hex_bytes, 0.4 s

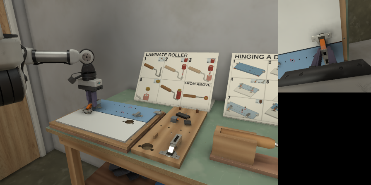R -235 300 809, 0 100 0, -86 0 50, 19. Base. Camera 344, -1 30 95, 100 4 0

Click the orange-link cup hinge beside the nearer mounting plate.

7FC7F887E80D7E681DFFF800800800
